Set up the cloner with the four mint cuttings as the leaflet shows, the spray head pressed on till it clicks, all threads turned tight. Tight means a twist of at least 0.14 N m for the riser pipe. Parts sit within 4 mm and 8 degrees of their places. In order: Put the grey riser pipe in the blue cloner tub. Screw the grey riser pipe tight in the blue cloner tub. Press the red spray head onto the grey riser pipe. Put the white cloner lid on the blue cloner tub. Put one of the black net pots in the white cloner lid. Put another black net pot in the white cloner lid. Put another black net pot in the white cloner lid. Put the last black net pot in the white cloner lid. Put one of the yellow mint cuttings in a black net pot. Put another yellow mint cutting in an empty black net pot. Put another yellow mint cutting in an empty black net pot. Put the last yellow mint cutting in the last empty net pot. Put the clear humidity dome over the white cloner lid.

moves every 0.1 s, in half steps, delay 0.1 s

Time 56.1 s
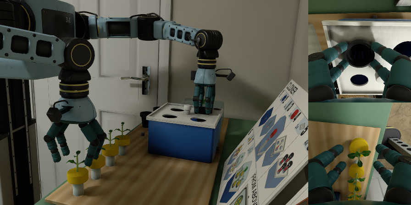C512 R462563394500600500402500521056t519464631i519536631m481535631r481465631e403493348 L546554475500600500467500406039t519527630i519472631m481472631r481528631e497489533

L499490503t500503500i500497500m500497500r500503500
L499474503t500505500i500495500m500495500r500505500
L494458508t500514500i500487500m500486500r500514500
L481450536m500488500r500512500e497466541
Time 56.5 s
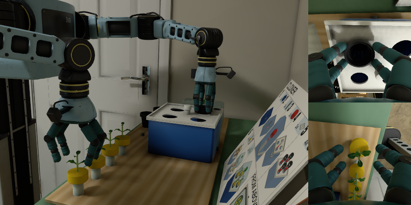C512 R462563394499600500402500521056t519464631i519536631m481535631r481465631e403493348 L546553475500600500467500406045t519530630i519469631m481469631r481531631e497488534

L463450570t500508500i500492500m500492500r500508500
L444466613m500498500
L427486644
L418506662
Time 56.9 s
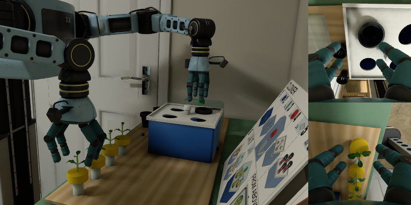C512 R462563393499600500402500521056t519464631i519536631m481535631r481465631e403493348 L542546483501600500466500406067t519541631i519459631m481458631r481542631e495482545

L411520666
L411530666
L411538666
L412546662
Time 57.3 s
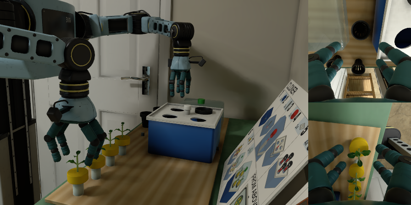C512 R462563394500600500402500521056t519464631i519536631m481535631r481465631e403493348 L529547509502600499467500406067t519541631i519459631m481458631r481542631e484483572

L416554656
L426566634
L440570608
L461564571
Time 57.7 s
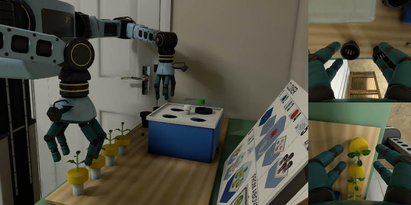C512 R462563394500600500402500521056t519464631i519536631m481535631r481465631e403493348 L515557536501600499467499406067t519541631i519459631m481459631r481542631e465488591

L476552540
L489532518
hold
hold
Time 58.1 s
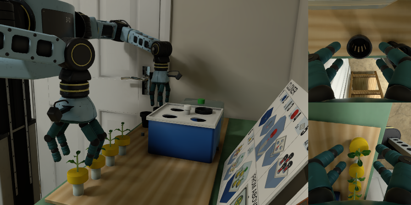C512 R463563394499600500402500521056t519464631i519536631m481535631r481465631e403493348 L511565543500600499467500406067t519541631i519459631m481459631r481542631e458491595

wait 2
L497500499
L497502499t500494501i500505500m500505500r500495500
L497512499
L498524501m500505500
